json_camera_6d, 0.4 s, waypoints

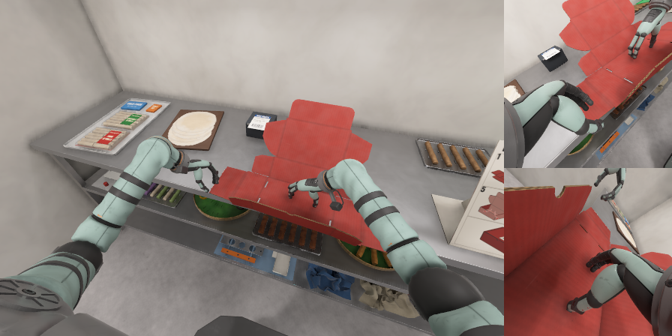R 170 108 694, 4 67 74, -87 -34 36, 68, tips 12 -2 104, 18 80 105, 4 78 105. L -134 55 670, 31 84 44, -54 54 -65, 32, tips 15 -17 105, 18 -61 105, 3 -61 106. Base. Head 19 41. Camera 1441, -2 -71 -70
{"right": {"position": [0.170, 0.108, 0.694], "rotation": [-0.497, 0.656, -0.568, -0.867, -0.345, 0.360], "gripper": 0.068, "thumb": [0.012, -0.002, 0.104], "index": [0.018, 0.080, 0.105], "middle": [0.004, 0.078, 0.105]}, "left": {"position": [-0.134, 0.055, 0.670], "rotation": [0.786, 0.035, -0.618, -0.536, 0.536, -0.652], "gripper": 0.032, "thumb": [0.015, -0.017, 0.105], "index": [0.018, -0.061, 0.105], "middle": [0.003, -0.061, 0.106]}, "base": [0.000, 0.000, 0.000], "head": [0.331, 0.719]}

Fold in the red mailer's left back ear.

{"right": {"position": [0.172, 0.114, 0.699], "rotation": [-0.501, 0.649, -0.573, -0.864, -0.341, 0.370], "gripper": 0.066, "thumb": [0.012, 0.000, 0.104], "index": [0.017, 0.077, 0.106], "middle": [0.003, 0.078, 0.105]}, "left": {"position": [-0.104, -0.008, 0.748], "rotation": [0.827, 0.285, -0.485, -0.561, 0.473, -0.679], "gripper": 0.031, "thumb": [0.015, -0.017, 0.104], "index": [0.018, -0.061, 0.105], "middle": [0.003, -0.061, 0.106]}, "base": [0.000, 0.000, 0.001], "head": [0.328, 0.720]}
